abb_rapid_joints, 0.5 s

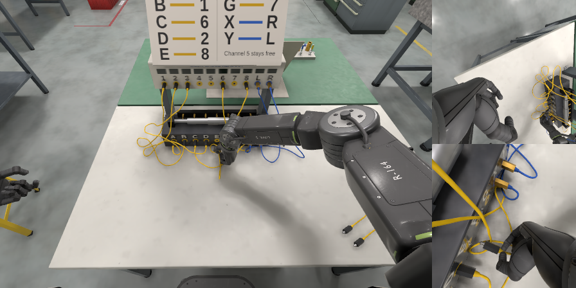R joints 76 12 -117 66 -96 47 -9, 566 -6 36, 31 66 -69, -19 -66 -72, 0, tips 13 30 91, 16 44 92, 6 38 52, -9 36 47, -18 35 43. L joints 77 104 -101 97 -41 62 -101, 360 440 237, 36 -92 -16, 0 -17 99, 23, tips 14 -15 91, 14 -64 92, 6 -37 62, -8 -34 55, -18 -33 50. Torso joints 863. Base. Head 0 53. Camera 128 2 675, 61 0 -80, 0 -100 0
T_ROB_R: MoveAbsJ [75.6,12.0,-116.6,66.5,-95.9,47.3,-8.5], vmax, fine, tool0;
T_ROB_R: g_MoveTo 0.0;
T_ROB_R: Set_thumb [13.1,30.3,90.7];
T_ROB_R: Set_index [15.8,43.7,91.9];
T_ROB_R: Set_middle [5.6,38.0,52.4];
T_ROB_R: Set_ring [-8.5,36.2,47.1];
T_ROB_R: Set_little [-18.4,35.2,42.5];
T_ROB_L: MoveAbsJ [77.4,104.4,-101.0,97.3,-40.9,61.5,-100.9], vmax, fine, tool0;
T_ROB_L: g_MoveTo 23.2;
T_ROB_L: Set_thumb [13.6,-14.5,90.7];
T_ROB_L: Set_index [13.5,-63.9,91.5];
T_ROB_L: Set_middle [5.5,-36.7,62.2];
T_ROB_L: Set_ring [-8.4,-34.1,55.1];
T_ROB_L: Set_little [-18.0,-33.1,50.1];
Set_torso [863.1];
Set_base [0.0,0.0,0.0];
Set_head [-0.1,52.6];

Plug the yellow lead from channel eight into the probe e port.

T_ROB_R: MoveAbsJ [74.4,9.7,-115.7,61.7,-94.3,47.7,-11.5], vmax, fine, tool0;
T_ROB_R: Set_thumb [15.2,37.7,87.3];
T_ROB_R: Set_index [17.1,37.3,88.5];
T_ROB_R: Set_ring [-9.0,35.7,46.7];
T_ROB_R: Set_little [-17.9,34.4,43.2];
T_ROB_L: g_MoveTo 23.7;
T_ROB_L: Set_thumb [13.2,-13.7,91.4];
T_ROB_L: Set_index [13.5,-64.3,91.5];
T_ROB_L: Set_middle [5.5,-36.7,62.3];
T_ROB_L: Set_ring [-8.6,-34.2,54.3];
T_ROB_L: Set_little [-17.8,-33.1,49.6];
Set_base [0.0,-0.1,0.0];
